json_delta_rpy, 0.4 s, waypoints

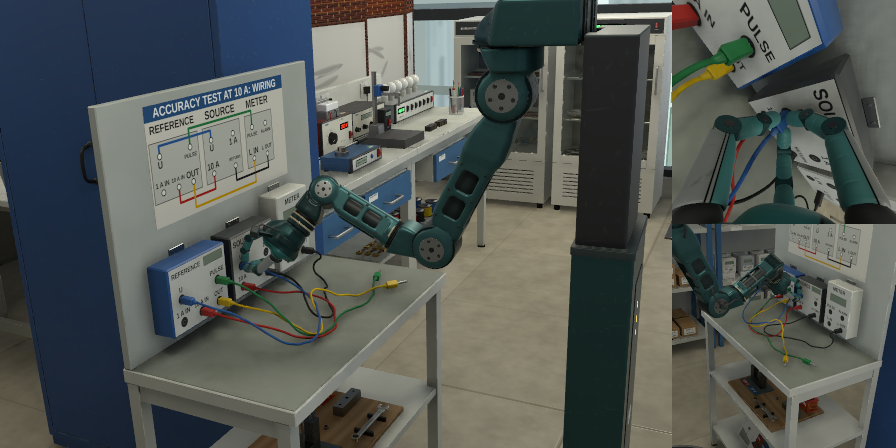R 636 82 930, 82 -2 -57, 27 -87 41, 10, tips 0 -14 150, 11 6 151, -13 7 151. Base. Camera -275 1485 1535, 42 -86 -30, -90 -43 -5

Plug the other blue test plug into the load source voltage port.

{"arm": {"position": {"x": -4.0, "y": 0.5, "z": 0.0}, "rotation": {"roll": 0.0, "pitch": 0.1, "yaw": 0.0}, "grip": 0.06, "thumb": {"thumb_x": 0.0, "thumb_y": 22.0, "thumb_z": -13.0}, "index": {"index_x": -2.0, "index_y": -1.0, "index_z": -1.0}, "middle": {"middle_x": 28.0, "middle_y": -16.0, "middle_z": -21.0}}, "base": {"forward": -0.1, "left": 0.0, "turn_left": 0.0}}
